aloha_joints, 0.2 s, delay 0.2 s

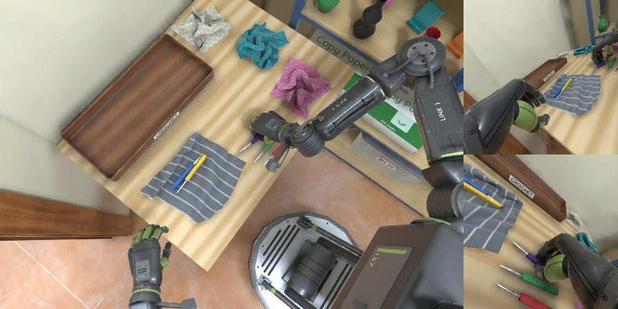R joints 90 51 -114 121 33 -68 97, 473 -198 15, 6 0 -100, 99 -13 6, 8, tips 16 38 123, 21 62 125, 4 60 124, -13 57 121, -27 59 109. L joints 46 65 -50 108 95 -36 -7, 500 196 110, 13 -43 -89, -76 53 -37, 24, tips 15 -27 124, 21 -66 126, 4 -67 125, -13 -67 122, -28 -69 109. Torso joints 381. Base. Camera 375 97 933, 14 -21 -97, -81 -59 1
[0.804, 1.141, -0.870, 1.883, 1.652, -0.628, -0.125, 0.25, 0.015, -0.027, 0.124, 0.021, -0.066, 0.126, 0.004, -0.067, 0.125, -0.013, -0.067, 0.122, -0.028, -0.069, 0.109, 1.565, 0.888, -1.985, 2.117, 0.580, -1.193, 1.687, 0.09, 0.016, 0.038, 0.123, 0.021, 0.062, 0.125, 0.004, 0.060, 0.124, -0.013, 0.057, 0.121, -0.027, 0.059, 0.109, 0.381, 0.000, 0.000, 0.000]

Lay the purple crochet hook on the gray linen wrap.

[0.804, 1.141, -0.870, 1.883, 1.652, -0.628, -0.125, 0.25, 0.015, -0.027, 0.124, 0.021, -0.066, 0.126, 0.004, -0.067, 0.125, -0.013, -0.067, 0.122, -0.028, -0.069, 0.109, 1.576, 0.893, -1.980, 2.123, 0.594, -1.199, 1.679, 0.00, 0.016, 0.043, 0.121, 0.021, 0.058, 0.124, 0.004, 0.058, 0.124, -0.012, 0.057, 0.121, -0.027, 0.059, 0.109, 0.381, 0.000, 0.000, 0.000]
